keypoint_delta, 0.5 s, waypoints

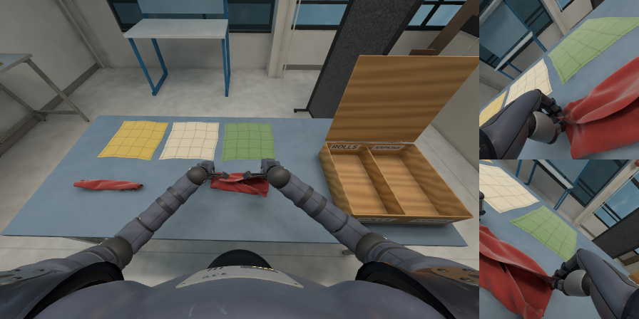R 110 633 368, 0 100 7, 1 -7 100, 0, tips 14 42 125, 21 52 126, 3 50 126, -12 47 122, -28 49 109. L -140 698 399, 0 100 3, -1 3 -100, 1, tips 16 -42 121, 20 -57 124, 4 -59 124, -13 -57 122, -28 -59 110. Base. Head 0 54. Camera 716, 0 81 58, 100 0 0

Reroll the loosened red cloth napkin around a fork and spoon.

R500500500500500496500500505t502517494i499490496m501495498r500500500l500500500 L500482500501500505501500496t500496499i500503499m500502500r500502500l500501500 B500500500 E500500
